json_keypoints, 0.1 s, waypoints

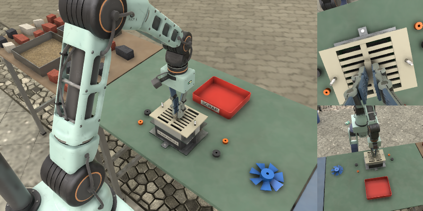R 465 51 118, 0 0 -100, -1 100 0, 11. Base. Camera -88 -404 812, 52 52 -68, 67 -74 -6
{"arm": {"points": [465.3, 51.4, 238.4, 465.1, 35.9, 118.4, 464.9, 66.8, 118.3]}, "base": [0.0, 0.0, 0.000]}

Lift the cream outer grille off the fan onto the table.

{"arm": {"points": [464.0, 36.8, 318.4, 464.3, 27.2, 198.3, 464.1, 47.2, 198.4]}, "base": [0.3, 0.7, 0.000]}
